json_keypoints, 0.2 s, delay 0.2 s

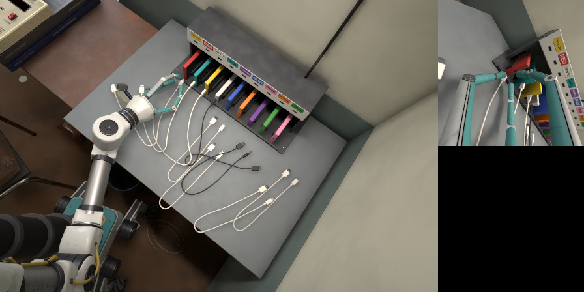R 606 -232 41, 91 -30 -30, -13 -87 48, 25, tips 0 -19 199, 17 10 200, -16 9 199. Base. Camera 180 -464 841, 32 3 -95, 33 -94 8
{"arm": {"points": [497.1, -196.5, 76.3, 608.9, -212.7, 29.9, 603.1, -252.0, 51.7], "thumb": [0.0, -18.7, 199.2], "index": [17.2, 10.1, 199.8], "middle": [-16.1, 9.1, 199.4]}, "base": [0.0, 0.0, 0.000]}

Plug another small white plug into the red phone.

{"arm": {"points": [490.2, -194.3, 67.8, 603.6, -209.5, 25.3, 597.7, -248.3, 46.8], "index": [16.8, 9.7, 199.8], "middle": [-15.9, 8.5, 199.2]}, "base": [-0.1, 0.0, 0.000]}
